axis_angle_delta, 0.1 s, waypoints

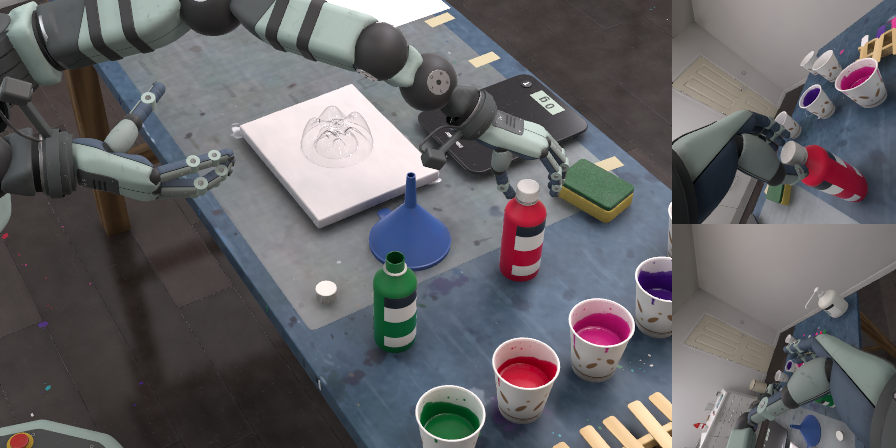R 460 -14 434, 50 85 14, 83 -43 -36, 81, tips 13 -10 103, 18 89 104, 3 90 105, -11 90 102. L 768 297 147, 24 3 -97, -96 -12 -25, 41, tips 12 -12 105, 18 -67 106, 3 -65 105, -10 -65 102. Camera 849 -787 1104, -22 69 -69, 96 27 -3

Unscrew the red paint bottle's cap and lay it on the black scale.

right position: 0.0 0.0 0.0; rotation: 0.91 -0.38 0.17 0.1
left position: 0.0 0.0 0.0; rotation: -0.56 0.69 0.46 0.5; gripper: 3.4; thumb: 0.0 -0.4 0.0; index: 0.0 0.5 0.0; middle: 0.0 0.5 0.0; ring: 0.0 0.5 0.0
